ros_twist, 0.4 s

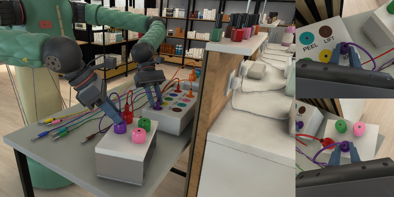R 1028 -325 142, 40 44 -80, 74 -67 -1, 24. L 982 -82 93, 59 -27 -76, -41 -91 0, 24. Camera 1424 -696 425, -57 72 -39, 77 63 4

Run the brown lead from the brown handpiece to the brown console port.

right_twist: {linear: {x: -0.016, y: -0.020, z: 0.042}, angular: {x: 0.00, y: 0.00, z: 0.00}}
right_gripper: {position: 0.024}
left_twist: {linear: {x: -0.024, y: 0.013, z: 0.042}, angular: {x: 0.00, y: 0.00, z: 0.00}}
left_gripper: {position: 0.024}
